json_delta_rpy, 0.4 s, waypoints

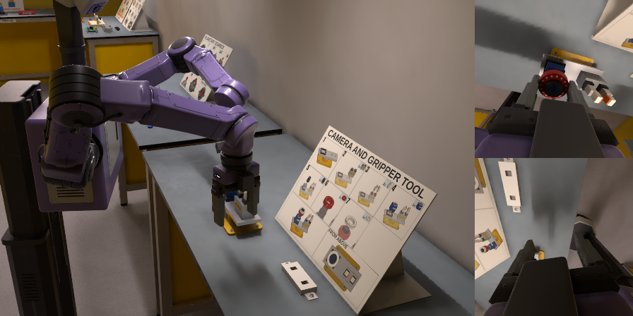R 440 -300 151, 0 0 -100, -87 -50 0, 80. L 450 -27 137, 1 0 -100, 36 -93 1, 57. Base. Camera 354 -1289 723, 8 91 -40, 100 -8 1

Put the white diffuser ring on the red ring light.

{"right": {"position": {"x": 0.3, "y": 0.4, "z": 0.0}}, "left": {"position": {"x": 0.4, "y": 0.8, "z": 0.2}, "grip": 0.75}}
